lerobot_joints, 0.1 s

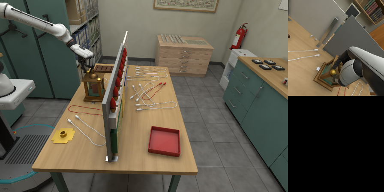R joints -15 6 109 -36 38 23, 645 114 193, 1 -9 -100, 100 -2 1, 6, tips 12 46 177, 29 85 178, 9 63 99, -14 58 88, -31 58 80. Torso joints 471. Base. Camera 993 -990 753, 5 82 -57, 100 -2 6
{"j1.pos": -14.8, "j2.pos": 5.6, "j3.pos": 109.0, "j4.pos": -36.0, "j5.pos": 37.6, "j6.pos": 22.6, "grip.pos": 5, "thumb_x.pos": 12.1, "thumb_y.pos": 46.1, "thumb_z.pos": 176.5, "index_x.pos": 29.4, "index_y.pos": 84.5, "index_z.pos": 178.4, "middle_x.pos": 8.6, "middle_y.pos": 62.8, "middle_z.pos": 98.9, "ring_x.pos": -13.8, "ring_y.pos": 58.1, "ring_z.pos": 88.4, "little_x.pos": -30.9, "little_y.pos": 57.9, "little_z.pos": 79.7, "t1.pos": 470.6, "forward.pos": 0.0, "left.pos": 0.0, "turn_left.pos": 0.0}

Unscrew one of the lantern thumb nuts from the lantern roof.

{"j1.pos": -14.8, "j2.pos": 5.6, "j3.pos": 109.0, "j4.pos": -35.9, "j5.pos": 37.5, "j6.pos": 22.5, "grip.pos": 0, "thumb_x.pos": 14.1, "thumb_y.pos": 67.3, "thumb_z.pos": 172.5, "index_x.pos": 31.4, "index_y.pos": 64.9, "index_z.pos": 172.4, "middle_x.pos": 9.1, "middle_y.pos": 62.8, "middle_z.pos": 98.5, "ring_x.pos": -13.9, "ring_y.pos": 58.1, "ring_z.pos": 88.0, "little_x.pos": -30.4, "little_y.pos": 58.0, "little_z.pos": 79.5, "t1.pos": 470.6, "forward.pos": 0.1, "left.pos": 0.1, "turn_left.pos": 0.0}
